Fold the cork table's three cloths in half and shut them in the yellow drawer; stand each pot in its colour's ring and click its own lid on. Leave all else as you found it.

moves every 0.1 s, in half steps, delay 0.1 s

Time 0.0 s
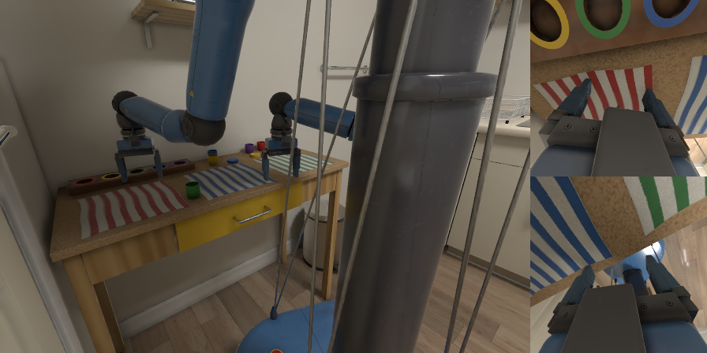C521 R511575445500600500596500527094e582526410 L399572440500600500596500527094e463522394

hold
E510494
E534478
E567456
E599435
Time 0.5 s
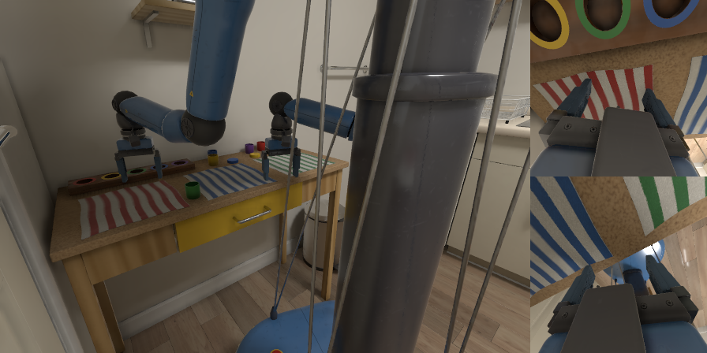C521 R511575445500600500596500527094e582526410 L399572440500600500596500527094e463522394

E621422
E627418
E617424
E592441
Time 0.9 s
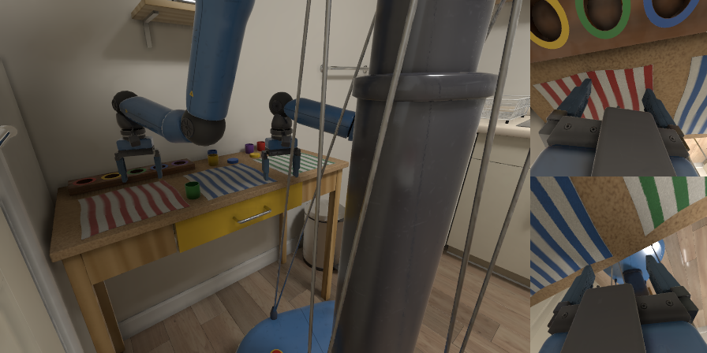C521 R511575445500600500596500527094e582526410 L399572440500600500596500527094e463522394

E556464
hold
hold
hold
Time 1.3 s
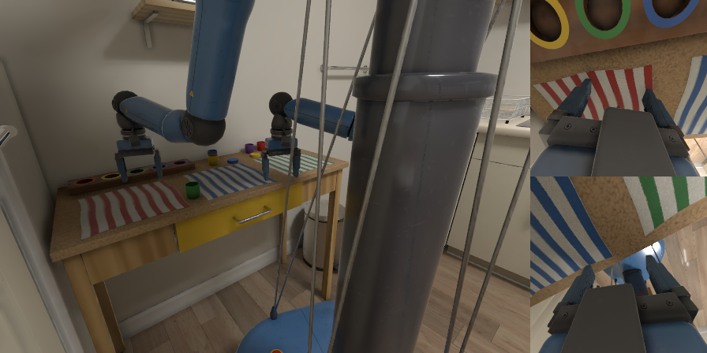C521 R511575445500600500596500527094e582526410 L399572440500600500596500527094e463522394

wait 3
E499500
E491500
E476500
E455500
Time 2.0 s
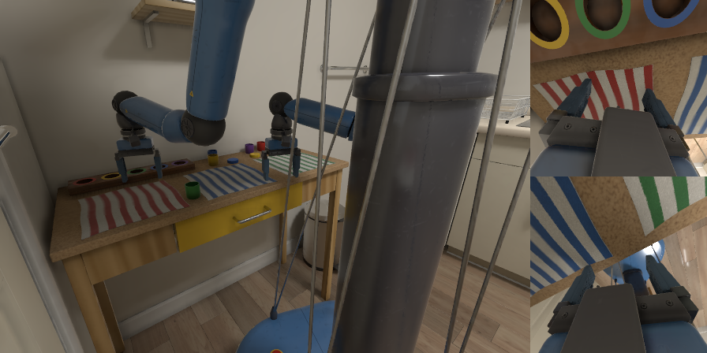C521 R511575445500600500596500527094e582526410 L399572440500600500596500527094e463522394

E432500
E410500
E389500
E370500
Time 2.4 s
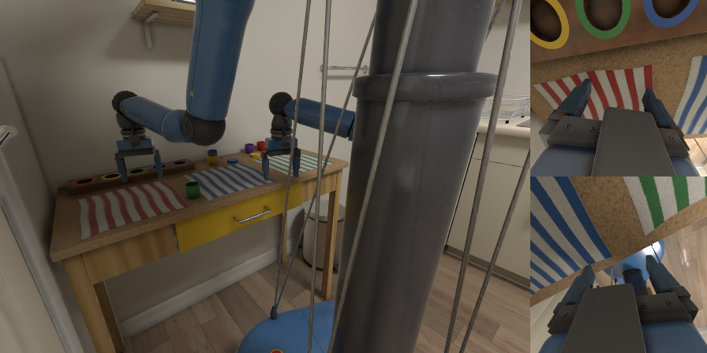C521 R511575445500600500596500527094e582526410 L399572440500600500596500527094e463522394

E354500
E341500
E330500
E323500
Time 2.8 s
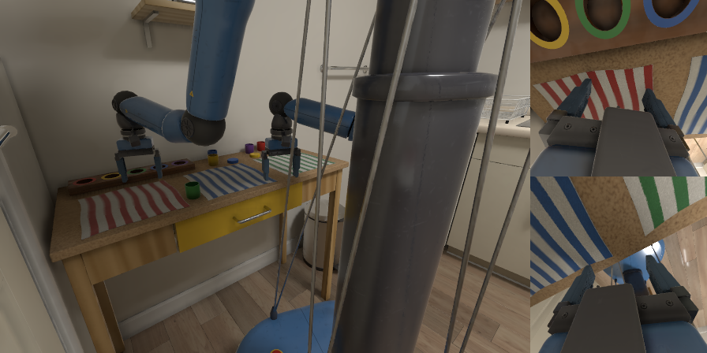C521 R511575445500600500596500527094e582526410 L399572440500600500596500527094e463522394

E319500
E318500
E320500
E326500
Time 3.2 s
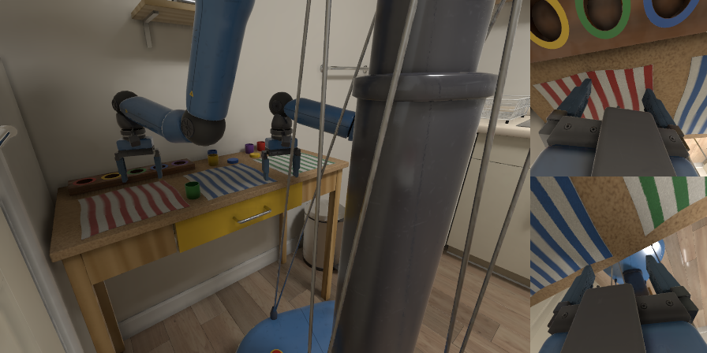C521 R511575445500600500596500527094e582526410 L399572440500600500596500527094e463522394

E336500
E348500
E363500
E381500
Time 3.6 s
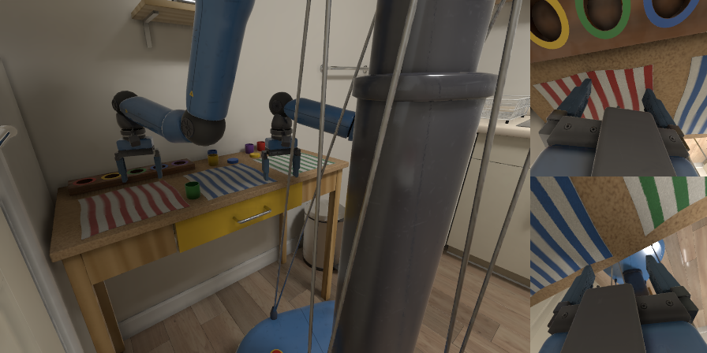C521 R511575445500600500596500527094e582526410 L399572440500600500596500527094e463522394

E401500
E423500
E446500
E469500
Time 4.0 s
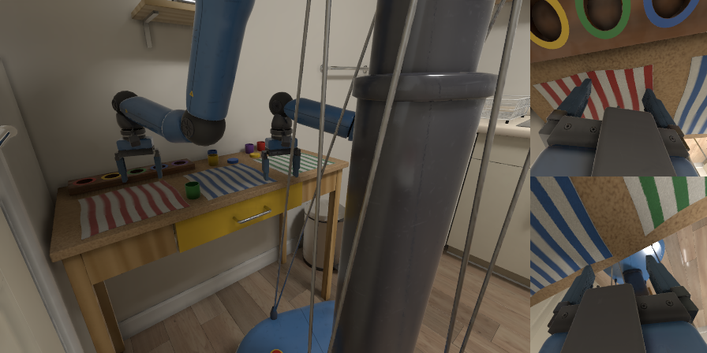C521 R511575445500600500596500527094e582526410 L399572440500600500596500527094e463522394

hold
hold
hold
hold
hold
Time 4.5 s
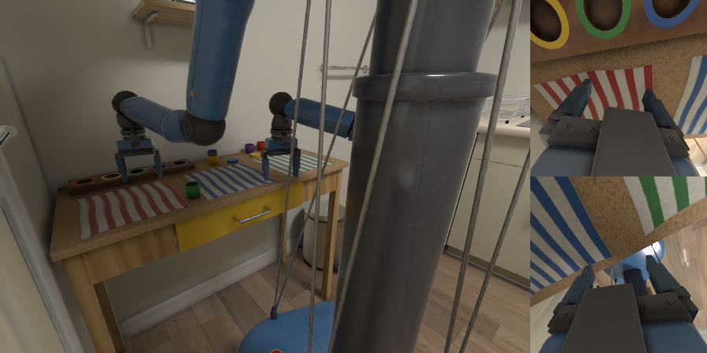C521 R511575445500600500596500527094e582526410 L399572440500600500596500527094e463522394

hold
R500492500503494499500 L506488506500506500500
R502484501505486498493 L516476514500514500497
R501476503508480496500 L526464522500522500500
R502472505510474495489 L533458527500526500495
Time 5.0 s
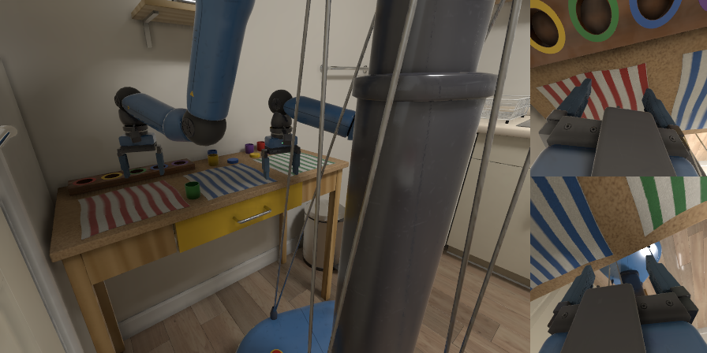C521 R511573445501600503594498534094e582526410 L401568443500600500598500520094e464522395

R504472508511472493500 L539462533500528500500
R505478510511472493486 L543470539500530500497
R506484513511472493500 L549478547500530500500
R509490516511472493495 L554486551501530498500
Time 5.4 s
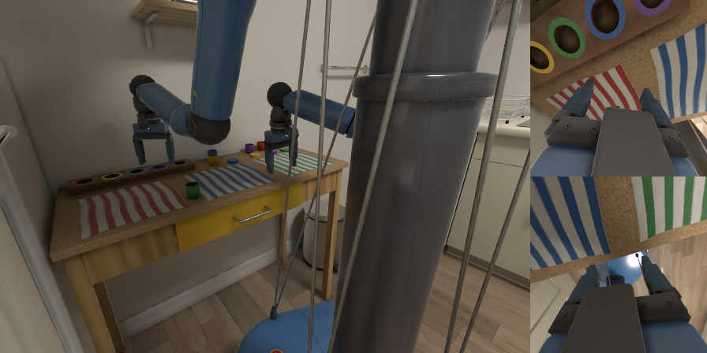C521 R512567447504599512585490552079e582526410 L410561451499600500600501497086e466522397

R510492519511472493500 L558492552501530498500
R510492519511470493496 L559492555500530500495
R510494519511470493500 L559492555500530500500
R510494519511472493495 L557494554500528500500
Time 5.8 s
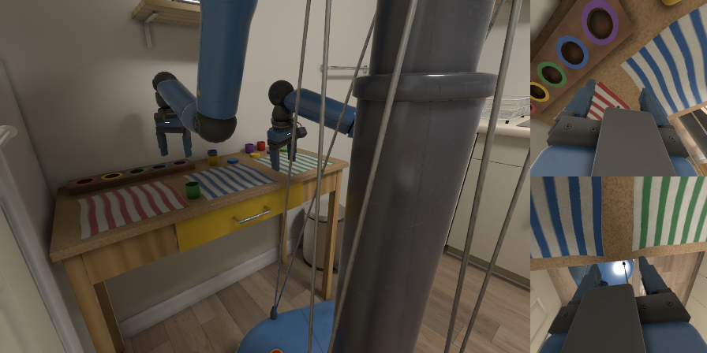C521 R514565451506598521570481569070e583526409 L423559463500600500597500474081e469522400

R510492519511472493500 L557494554500528500500
R508492518512472496496 L559492555501530498495
R508494518512472496500 L559492555501530498500
R510492519511472493496 L557492554500530500500
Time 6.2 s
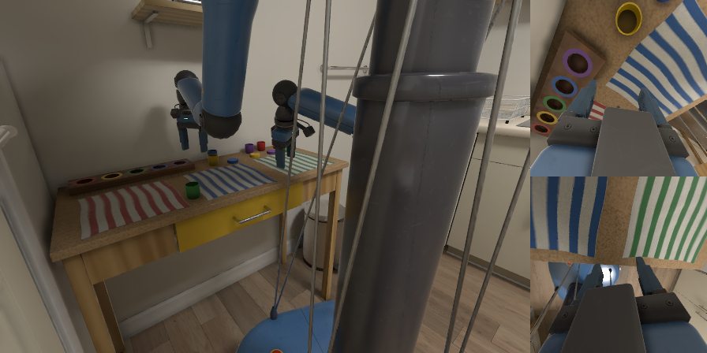C521 R516564455504595531553472580061e585526408 L436557475500600500588500453076e471520406

R508492518511472493500 L557492554500530500500
R508492518511472493495 L559492555501530498495
R508492518511472493500 L559492555501528498500
R508492518511472493496 L557492554502528501497
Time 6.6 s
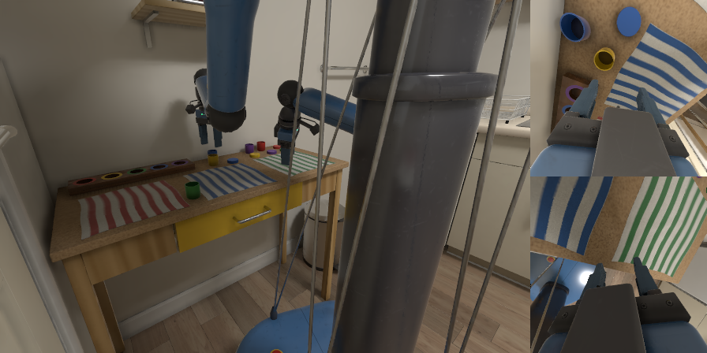C521 R518562459501592539532463587052e589527407 L449556487500600499575499434071e474518413

R508494518510472495500 L558494552502530501500
R508494518512472496495 L560492553501530498500
R508492518513470494500 L559492555501530498500
R508492518511470493496 L557492554500530500495
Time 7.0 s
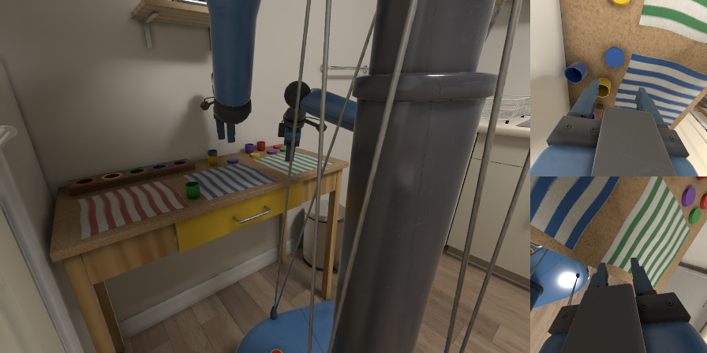C521 R520561463496588546511454588043e593527405 L462554499500600500558500419068e477514422

R507492517511472493500 L557492554500528500500
R507492517511472493497 L557492554500528500500
R507492515510474495500 L553494549502528501500
R506494513510478497500 L547494542503524499497
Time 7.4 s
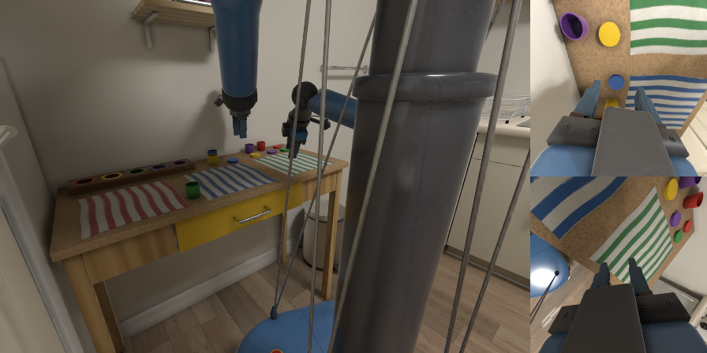C521 R521559467489585552489447584036e598526403 L474553511500600499539500408063e481508432

R505496510508482496500 L537494534501518498500
R502496507505488498500 L525494524500512500500
R501498504503494499500 L512498513
R500498500501498498497 L503500503500502500500
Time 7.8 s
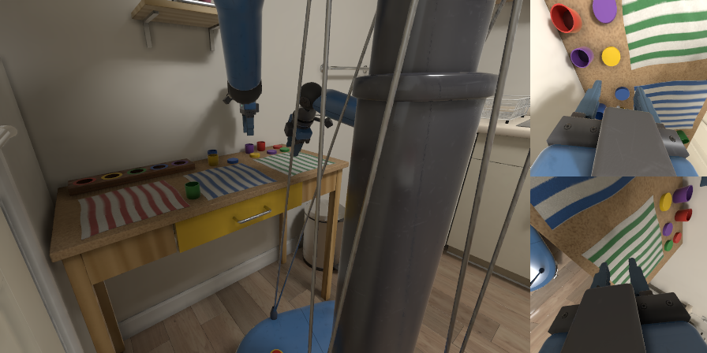C521 R522558469485582554478443580036e601526401 L482552518500600500527500404060e485503439

hold
R500500500
hold
hold
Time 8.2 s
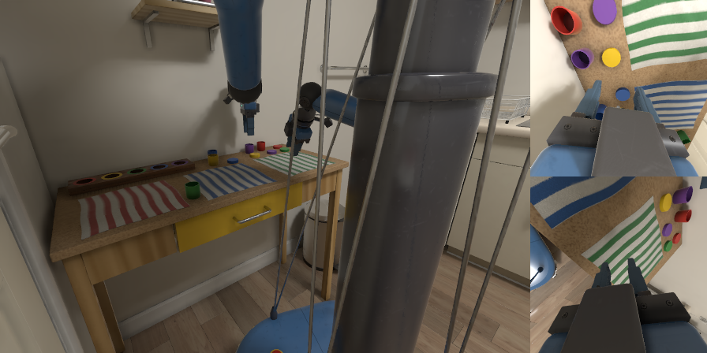C521 R522558469485583554478444579033e600526401 L482552518500600500527500404060e485502439

hold
B496501504
B486502516
B471504533
B457506548
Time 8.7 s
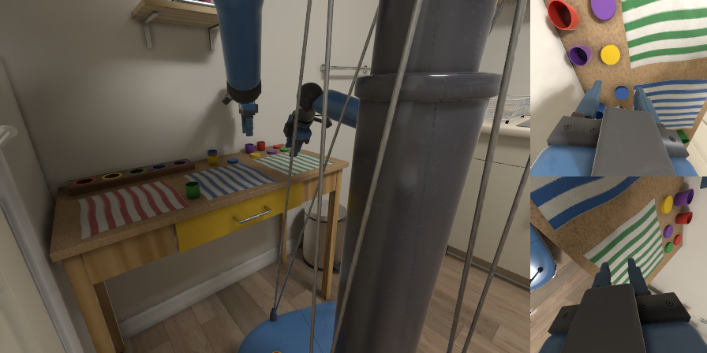C521 R521559467484583554476444579033e600526399 L479553515500600499529499404060e484502435

R501492487502500501500 B447508558
B443508563
B445507562
B451506555
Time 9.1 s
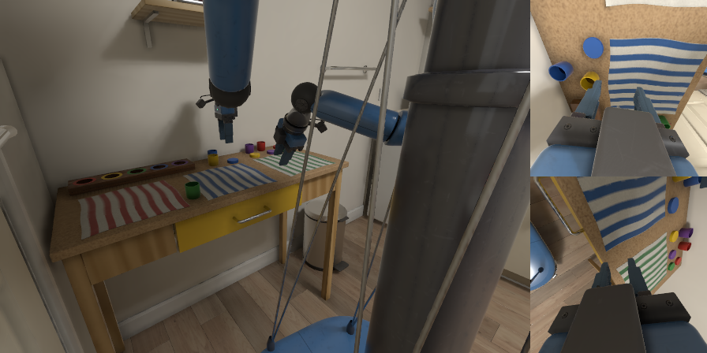C521 R509558439475583551463444574033e598526387 L459552479500600500544500410060e477502403

L503502509500500500500 B462505544
L501504508 B475503530
B490501513
hold
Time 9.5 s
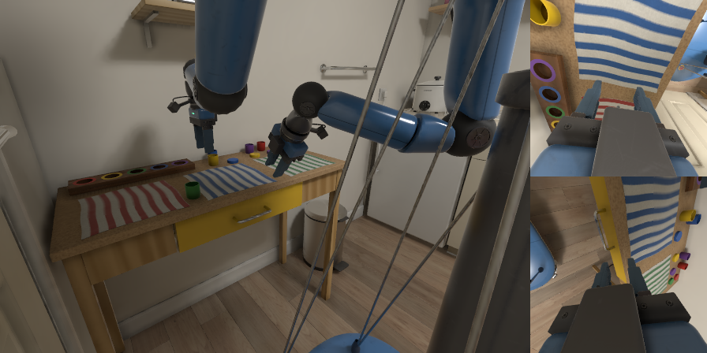C521 R503558415468582547453443568033e599526376 L449551448500600501556501417060e477502375

hold
hold
hold
hold
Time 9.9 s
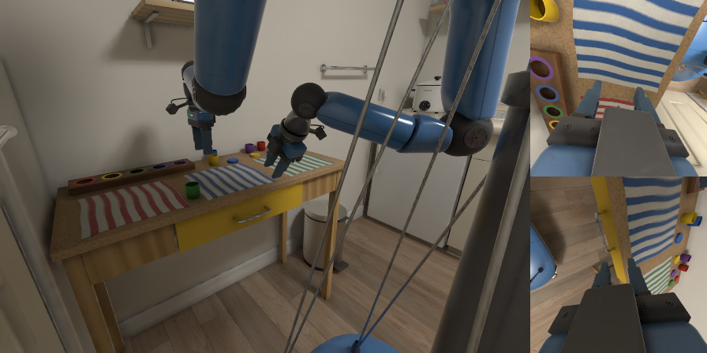C521 R502558417468583546453444568033e599526377 L448552450500600500557500418060e477502375

R501498496
hold
hold
hold
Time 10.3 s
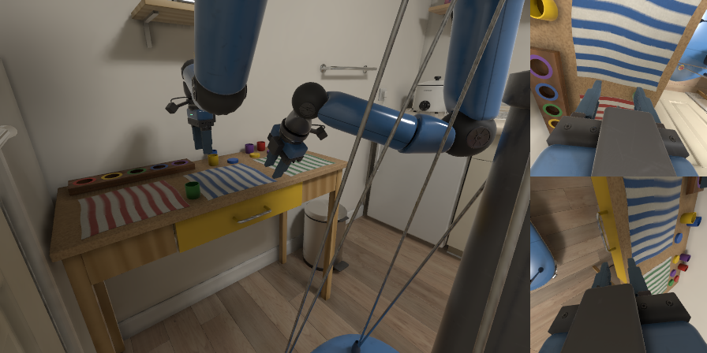C521 R503558415468582547453443568033e599526376 L448552448500600500557500418060e477502374

hold
E512504
E535511
E565520
